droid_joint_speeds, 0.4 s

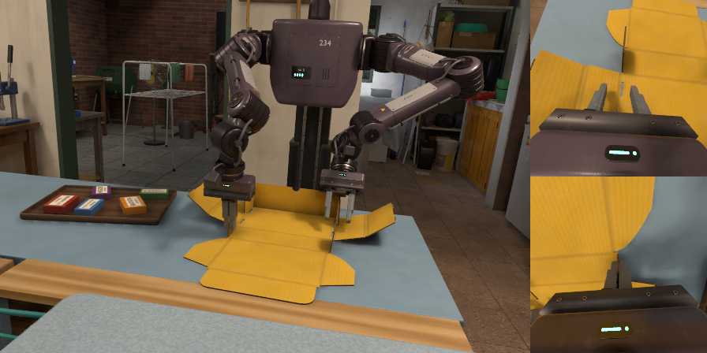R joints 85 -4 -136 29 -63 40 -46, 616 -122 833, -11 1 -99, -3 -100 -1, 2. L joints 77 42 -117 111 -26 -57 -47, 512 127 844, 69 -1 -72, 0 -100 1, 42. Torso joints 756. Base. Camera 1495 118 1200, -95 -17 -26, -20 98 6

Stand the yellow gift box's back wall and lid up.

[0.18, 0.53, 0.60, 0.92, 0.06, -0.92, 0.20, 1.00, 0.00, 0.00, 0.00, 0.00, 0.00, 0.00, 0.00, 0.62, 0.000, 0.000, 0.000, 0.000]
